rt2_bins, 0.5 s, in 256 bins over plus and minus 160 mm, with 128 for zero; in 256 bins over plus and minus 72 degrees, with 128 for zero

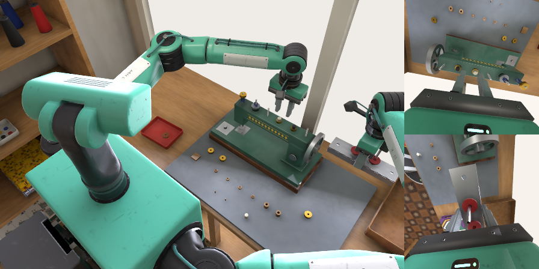R 636 -326 310, 0 0 -100, 100 1 0, 48. L 663 -43 302, -1 1 -100, -6 100 1, 30. Base. Camera -33 -382 1068, 44 47 -76, 68 -73 -6

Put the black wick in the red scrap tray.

0 128 128 128 128 128 128 168 134 121 116 128 128 125 185 128 128 128
